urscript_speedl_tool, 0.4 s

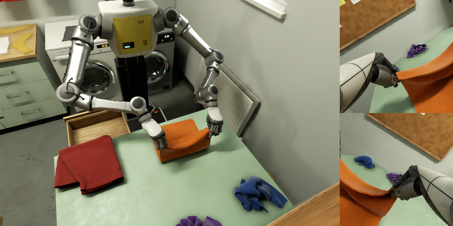R 3 790 478, 30 91 -29, 48 -41 -78, 0, tips 18 46 135, 27 58 137, 2 55 135, -11 50 131. L 261 820 572, 0 91 -42, -23 41 88, 0, tips 19 -52 133, 28 -60 137, 5 -41 130, -11 -51 132. Base. Camera 1748, 3 75 66, 100 -5 0

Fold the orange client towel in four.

speedl(in_tool([0.008, -0.043, 0.000, -0.03, 0.00, 0.00]), a=5) # right
rq_move(255) # right
set_thumb([0.000, 0.000, 0.000]) # right
set_index([0.000, 0.000, 0.000]) # right
set_middle([0.000, 0.000, 0.000]) # right
set_ring([0.000, 0.000, 0.000]) # right
speedl(in_tool([0.004, 0.034, -0.003, 0.03, -0.01, 0.01]), a=5) # left
rq_move(255) # left
set_thumb([0.000, 0.000, 0.000]) # left
set_index([0.000, 0.000, 0.000]) # left
set_middle([0.000, 0.000, 0.000]) # left
set_ring([0.000, 0.000, 0.000]) # left
set_base([0.000, 0.000, 0.000])
